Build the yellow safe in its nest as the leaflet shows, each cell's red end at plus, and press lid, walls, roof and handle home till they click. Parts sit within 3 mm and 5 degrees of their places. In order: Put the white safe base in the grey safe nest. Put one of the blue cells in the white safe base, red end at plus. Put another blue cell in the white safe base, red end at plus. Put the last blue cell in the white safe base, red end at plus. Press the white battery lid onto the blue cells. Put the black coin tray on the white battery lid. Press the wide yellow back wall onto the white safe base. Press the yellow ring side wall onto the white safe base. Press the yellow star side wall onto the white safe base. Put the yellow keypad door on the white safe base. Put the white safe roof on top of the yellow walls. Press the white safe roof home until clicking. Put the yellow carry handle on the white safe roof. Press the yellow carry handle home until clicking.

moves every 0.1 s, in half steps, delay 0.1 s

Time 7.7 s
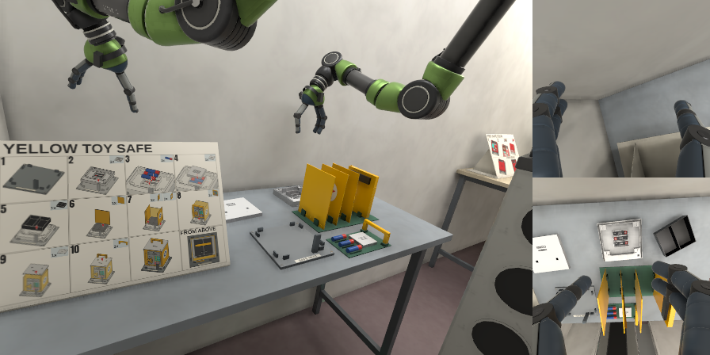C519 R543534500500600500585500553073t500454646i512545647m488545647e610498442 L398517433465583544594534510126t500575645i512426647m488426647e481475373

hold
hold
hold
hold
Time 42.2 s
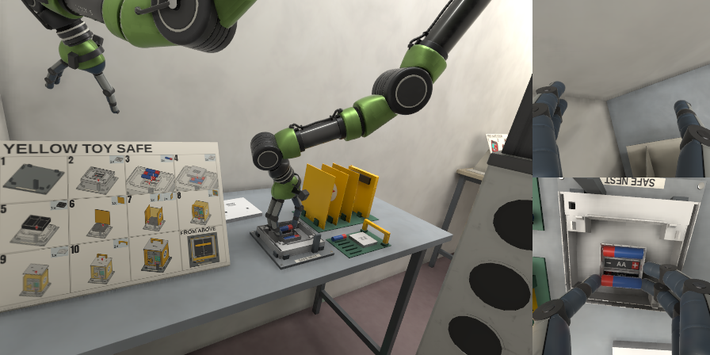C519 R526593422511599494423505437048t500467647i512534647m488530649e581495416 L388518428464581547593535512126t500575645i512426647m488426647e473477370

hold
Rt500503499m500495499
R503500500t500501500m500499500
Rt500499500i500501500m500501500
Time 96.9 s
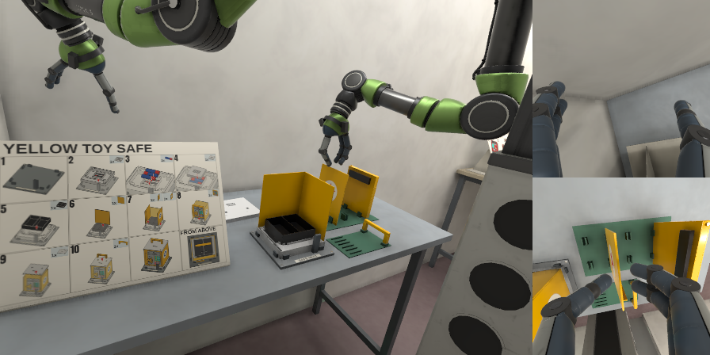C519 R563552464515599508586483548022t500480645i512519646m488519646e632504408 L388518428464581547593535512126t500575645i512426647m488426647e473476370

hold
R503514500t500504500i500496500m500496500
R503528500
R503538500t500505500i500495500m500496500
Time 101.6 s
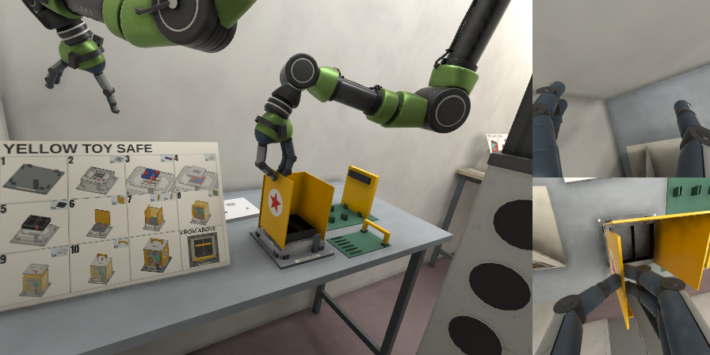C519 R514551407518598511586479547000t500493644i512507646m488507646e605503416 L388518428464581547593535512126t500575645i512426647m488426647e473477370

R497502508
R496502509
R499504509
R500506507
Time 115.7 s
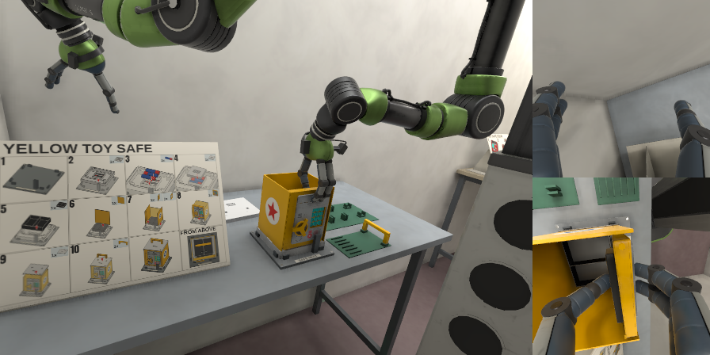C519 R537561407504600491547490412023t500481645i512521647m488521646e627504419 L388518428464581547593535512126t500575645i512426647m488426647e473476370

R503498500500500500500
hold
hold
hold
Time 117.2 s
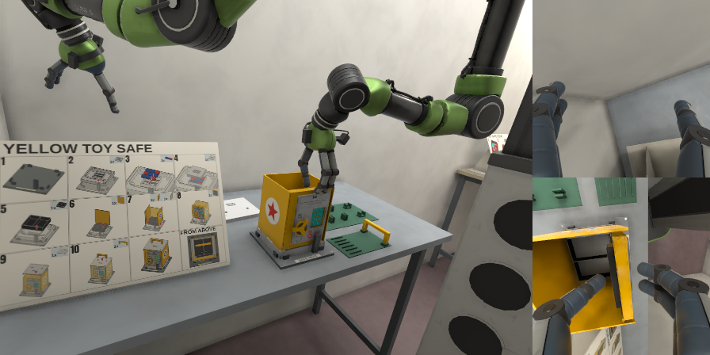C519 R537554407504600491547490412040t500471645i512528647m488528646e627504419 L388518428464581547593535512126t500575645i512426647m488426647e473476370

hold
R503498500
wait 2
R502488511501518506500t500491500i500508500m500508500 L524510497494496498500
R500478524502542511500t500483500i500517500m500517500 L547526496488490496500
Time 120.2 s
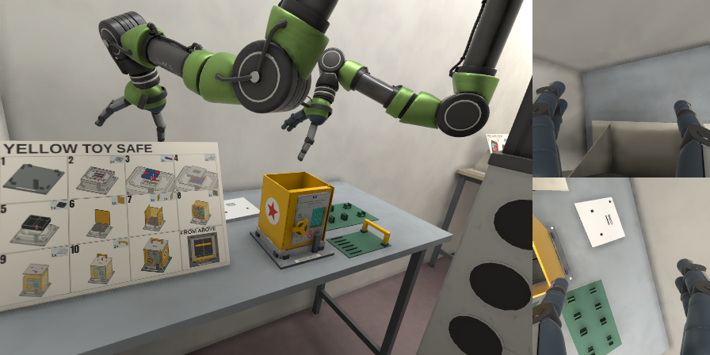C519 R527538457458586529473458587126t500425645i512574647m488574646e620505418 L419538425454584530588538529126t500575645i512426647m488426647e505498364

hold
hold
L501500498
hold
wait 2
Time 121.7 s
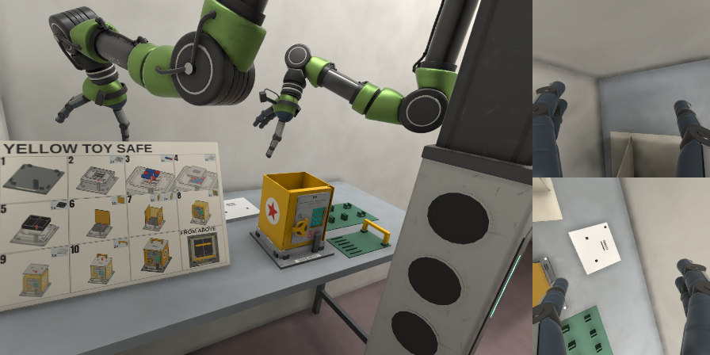C519 R500538457458586529473458586126t500425645i512574647m488574646e594505418 L392538424454584530588538529126t500575645i512426647m488426647e478498363

B523528500
B513517500
hold
hold
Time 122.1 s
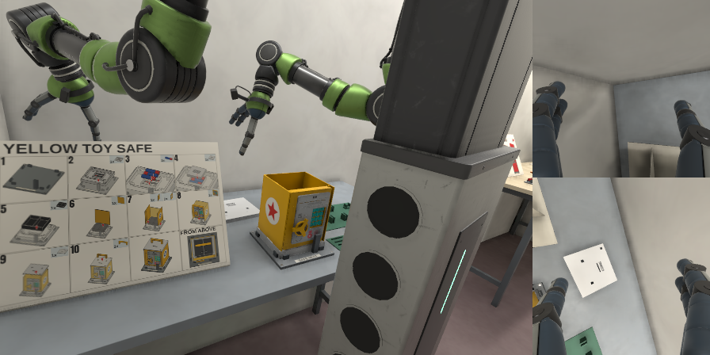C519 R484538457458586529473458586126t500425645i512574647m488574646e579505417 L376538424455584530588537528126t500575645i512426647m488426647e463498363

hold
hold
hold
hold
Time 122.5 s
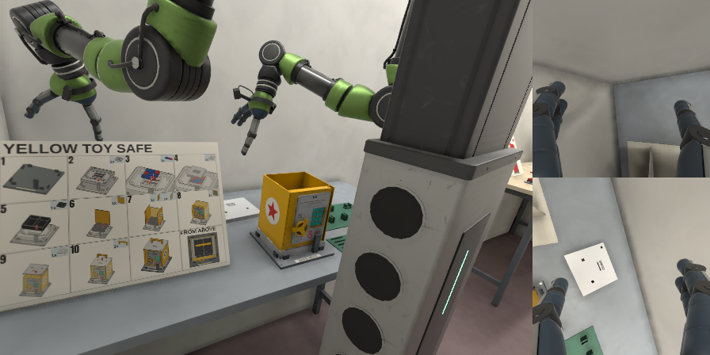C519 R486538456457586529473458586126t500425645i512574647m488574646e578505417 L377537424454584530588538529126t500575645i512426647m488426647e463498363

hold
hold
hold
hold
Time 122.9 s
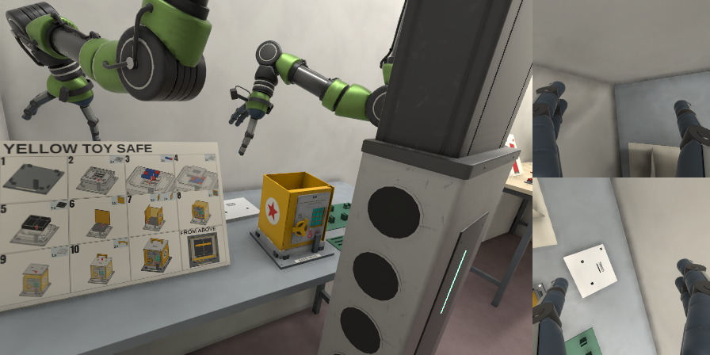C519 R484538457458586529473458586126t500425645i512574647m488574646e578505417 L376538424454584530588538529126t500575645i512426647m488426647e462498363

hold
hold
hold
Rt500499500i500501500m500501500
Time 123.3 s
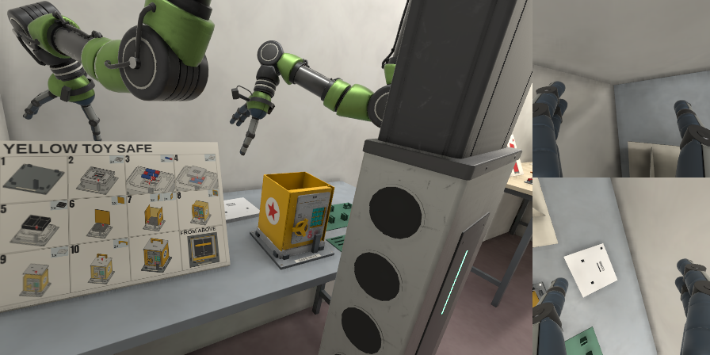C519 R485538457457586529473458586126t500425645i512574647m488574646e578505417 L377538424454584530588538529126t500575645i512426647m488426647e463498363

Rt500492496i500508496m500508496
Rt500482490i500518490m500518490
Rt500476484i500524484m500524484
Rt500479485i500522485m500522485
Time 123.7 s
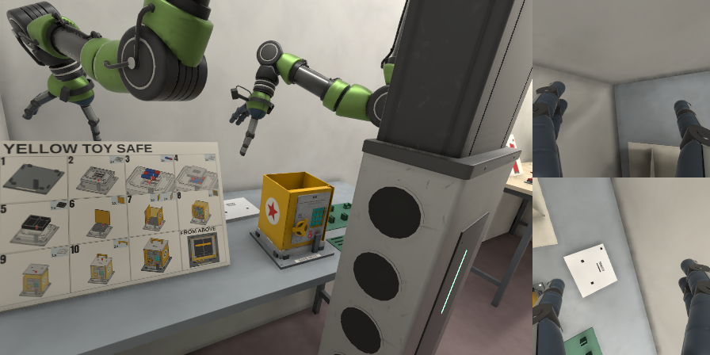C519 R485538457458586529473458586126t500414640i512584641m488585641e578505417 L376538424454584530588538529126t500575645i512426647m488426647e463498363

hold
hold
hold
hold
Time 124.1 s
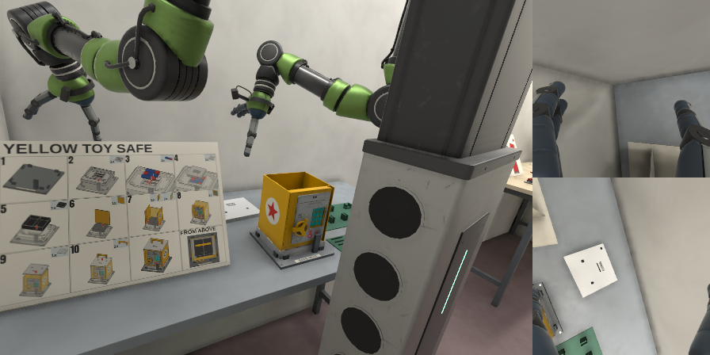C519 R485538457458586529473458586126t500397627i512602629m488602629e578505417 L376538424454584530588538529126t500575645i512426647m488426647e463498363

R500526500495500494500t500508505i500492505m500491505
R499556502490498486500t500513508i500487508m500487508
R495600504484498474500t500512508i500488508m500487508
R494632505478494465500t500506504i500495503m500499500
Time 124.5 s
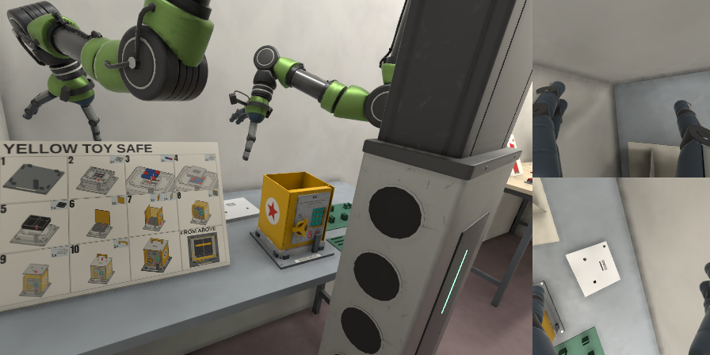C519 R485544457461589526471462588126t500406633i512593634m488593634e577504418 L377538424454584530588538529126t500575645i512426647m488426647e463498363

R494654505476490458500t500504503i500495502m500495503
R497660505475482455500i500496503m500496503
R502650504477478459500t500504502i500495503m500495503
R506636502479474463500t500502501i500499501m500498501
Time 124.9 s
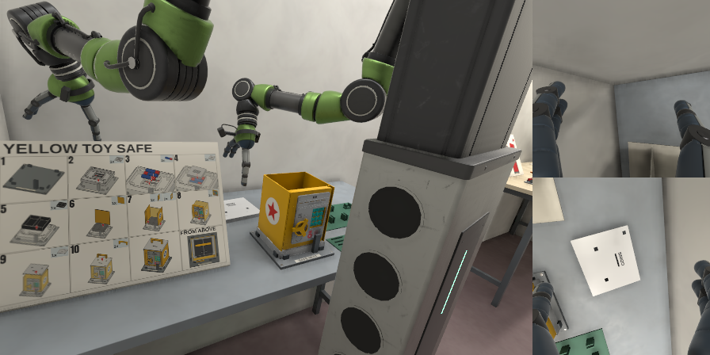C519 R483569458482598511458482589126t500411637i512588638m488588638e564503425 L376538424454584530588538529126t500575645i512426647m488426647e463498363

R510622500483476468500t500504502i500497501m500497501
R510604497488482479500t500498499i500500501m500501500
R510584497494488488500t500501500i500498501m500499500
R510552497t500507504i500493504m500495503
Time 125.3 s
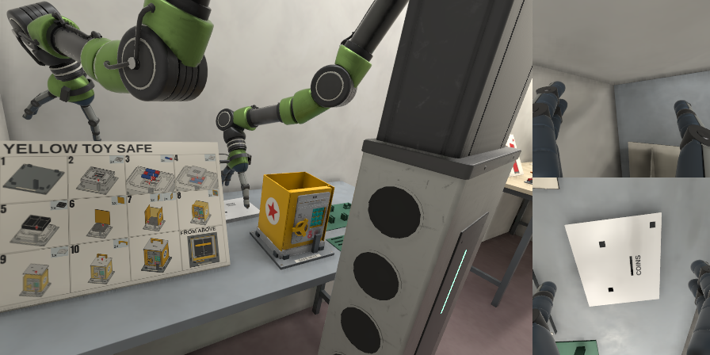C519 R484590458498600501445498584126t500413638i512586639m488586638e546497434 L376538424454584530588538529126t500575645i512426647m488426647e463498363

Rt500498499i500500499m500501500
Rt500499500i500499500m500501500
R503500500500500500500t500496498i500504497
Rt500499500i500503499
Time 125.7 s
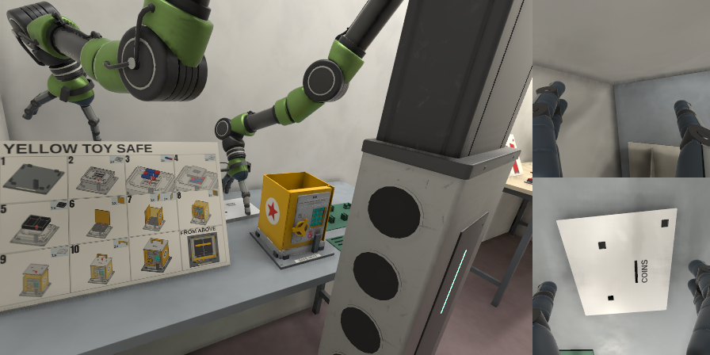C519 R485595457500600500444500583126t500413638i512583640m488586639e541494437 L376538424454584530588538529126t500575645i512426647m488426647e463498363

hold
hold
R503516500t500502501i500499501m500499501
R503532500t500510506i500490506m500491506
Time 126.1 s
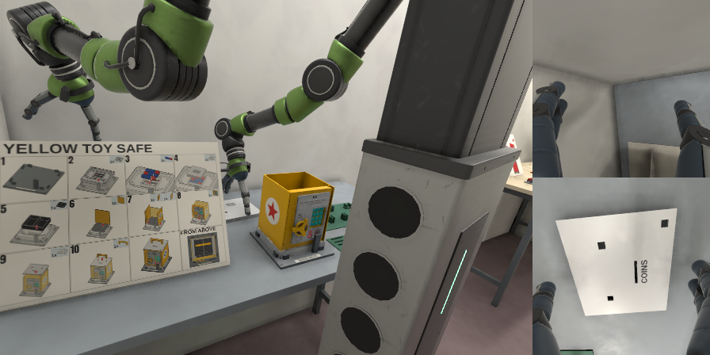C519 R485595457500600500444500583126t500413638i512586639m488586639e541494437 L376538424454584530588538529126t500575645i512426647m488426647e463498363

R503532500t500513507i500487507m500489507
Ri500487506m500488506
Rt500501501i500499501m500498501
Rt500507503i500494503m500492503
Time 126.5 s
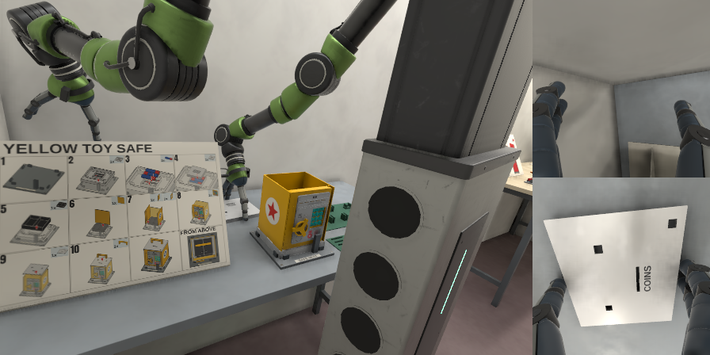C519 R485599457500600500444500583126t500424645i512574646m488575646e536490440 L376538424454584530588538529126t500575645i512426647m488426647e463498363

R504498498t500510504i500492503m500492503
Rt500512504i500490503m500490503
Rt500509503
hold
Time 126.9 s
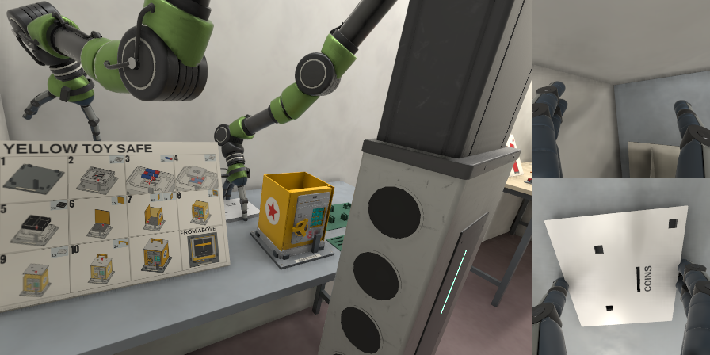C519 R485599457500600500444500583126t500427646i512573646m488573646e536490440 L376538424454584530588538529126t500575645i512426647m488426647e463498363

hold
R503480500
R503460500
R504432498501500506500
R507414493505498511500
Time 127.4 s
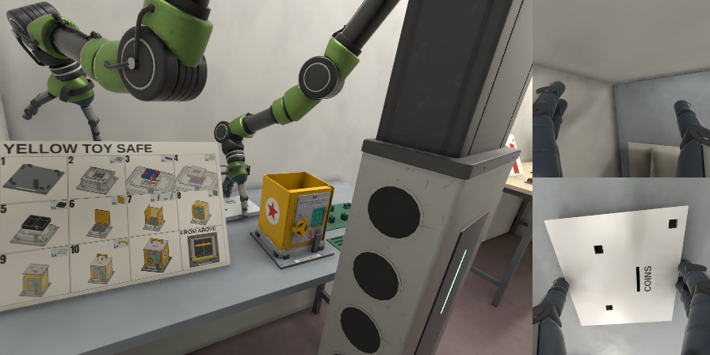C519 R485594457499600500444500583126t500427646i512572646m488572646e541494437 L376538424454584530588538529126t500575645i512426647m488426647e463498363

R512400486509494521500
R515394479515490530500
R519388474518486540500
R526372467522478548500
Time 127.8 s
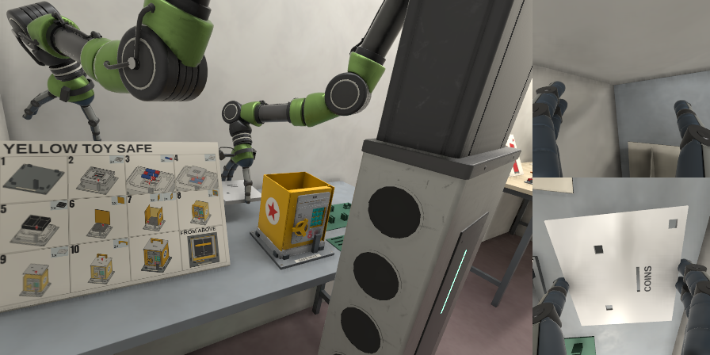C519 R486580455487599506442488580126t500427646i512572646m488572646e555500429 L376538424454584530588538529126t500575645i512426647m488426647e463498363

R535358461526468553500
R545348454532454552500
R553348449535440547500
R565362443543422536500
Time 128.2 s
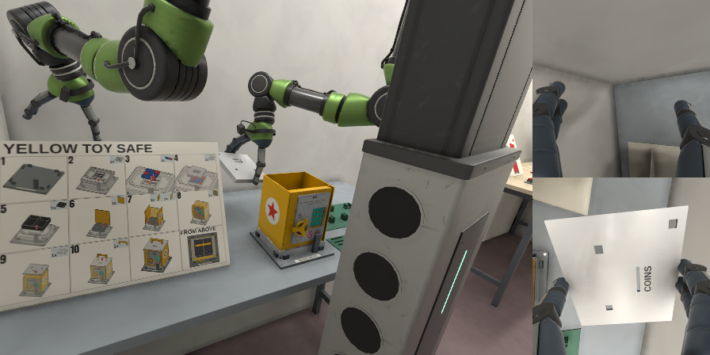C519 R491557449458589514435459564126t500427646i512572646m488572646e578505417 L376538424454584530588538529126t500575645i512426647m488426647e463498363

R574382440551406522500
R584414440555394505500
R589444440556390491500
R591472444555388478500
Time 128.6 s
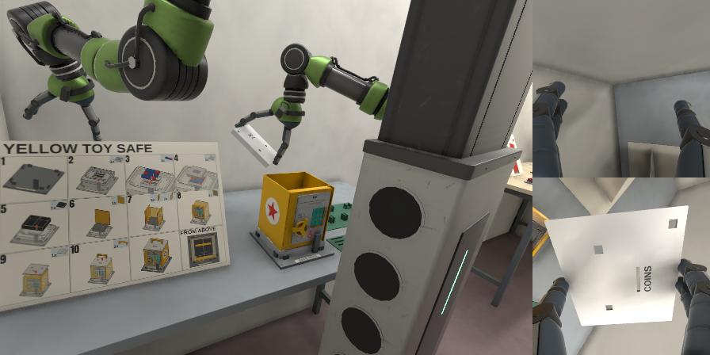C519 R502538439441580510421440509126t500427646i512572646m488572646e599502410 L376538424454584530588538529126t500575645i512426647m488426647e462498363

R590488446554388469500
R589502450550388464500
R589510450545386461500
R585516453541386460500
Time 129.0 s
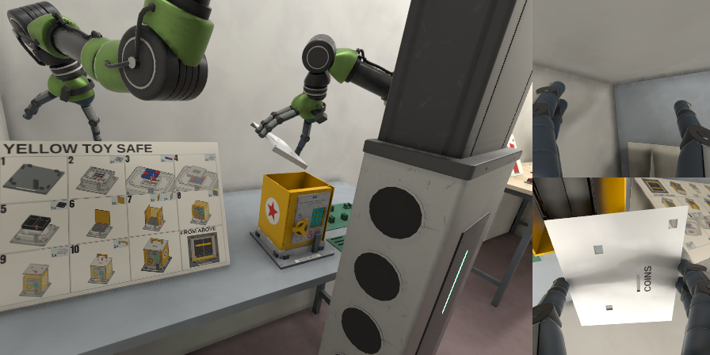C519 R517536430452588499429461442126t500427646i512572646m488572646e614498413 L376538424454584530588538529126t500575645i512426647m488426647e462498363

R584520454538384461500
R580524456534382463500
R579528458529382462500
R575530460525382464500
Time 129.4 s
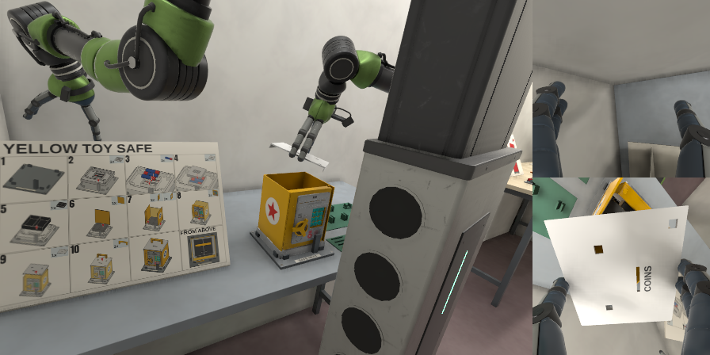C519 R532540423476597495478489403126t500427646i512572646m488572646e624493425 L376538424454584530588538529126t500575645i512426647m488426647e462498363

R571532462522388466500
R556536469514406473500
R541536477508432481500
R524528487505460489500
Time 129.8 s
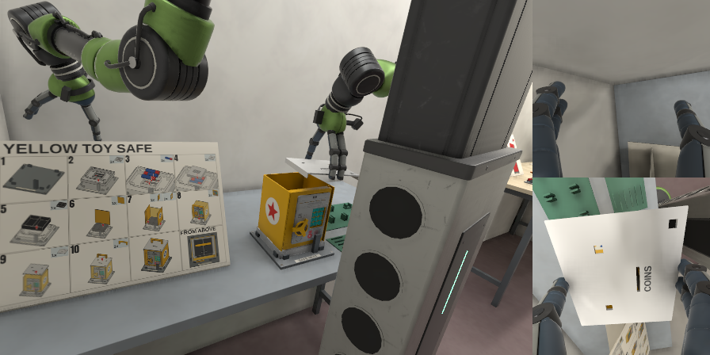C519 R543545417497600498537500407126t500427646i512572646m488572646e627488441 L377538424454584530588538528126t500575645i512426647m488426647e462498363

hold
hold
R502500497
hold
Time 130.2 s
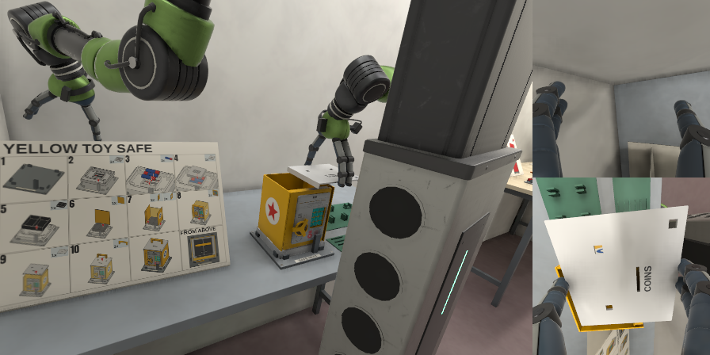C519 R545548416500600500549500413126t500427646i512572646m488572646e627487446 L377538424454584530588538529126t500575645i512426647m488426647e462498363

hold
R480500498
R457500499
R432500499
R422502499
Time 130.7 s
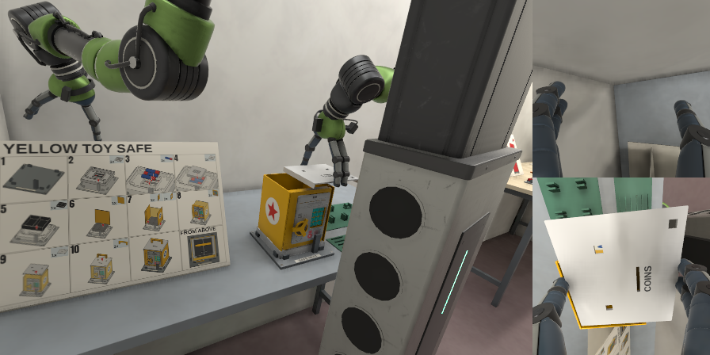C519 R539548416500600500548500413126t500427646i512572646m488572646e625490439 L377538424454584530588538528126t500575645i512426647m488426647e462498363

R430508499500500503500
R446516501
R470514501
hold
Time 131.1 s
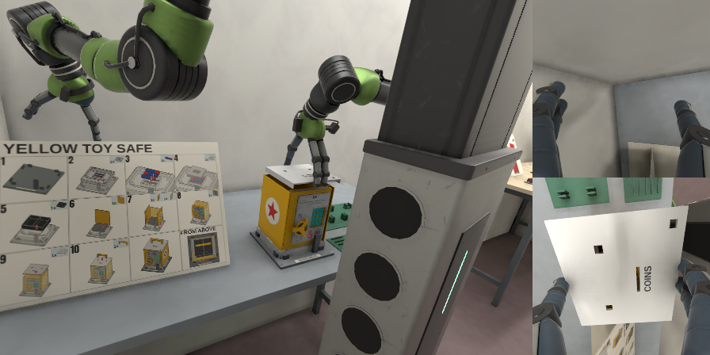C519 R530550416500600500548500413126t500427646i512572646m488572646e620494432 L376538424454584530588538529126t500575645i512426647m488426647e462498363

hold
hold
hold
R501500498
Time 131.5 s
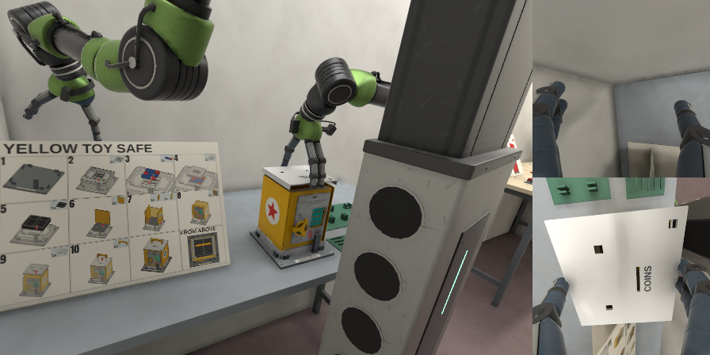C519 R529551417499600500548500413126t500427646i512572646m488572646e618495431 L377538424454584530588538529126t500575645i512426647m488426647e462498363

R501502498
R501506498
R501510498
R501512498
R501514498
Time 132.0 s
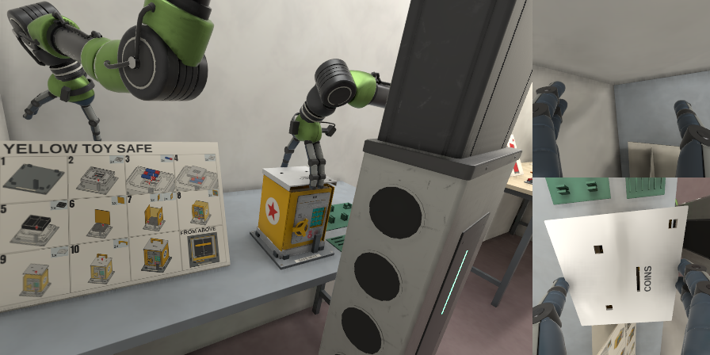C519 R529552416499600500548500413126t500427646i512572646m488572646e618495431 L376538424454584530588538529126t500575645i512426647m488426647e462498363

R501514498
R503514500
R503512500
R501498498
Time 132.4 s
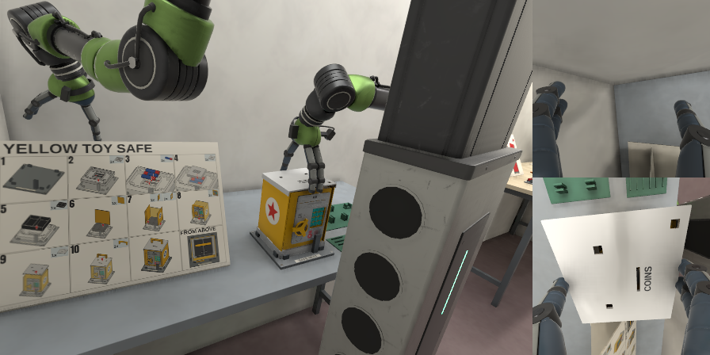C519 R528554416499600500548500413126t500427646i512573646m488572646e618495431 L376538424454584530588538529126t500575645i512426647m488426647e462498363

R501494498
hold
hold
hold
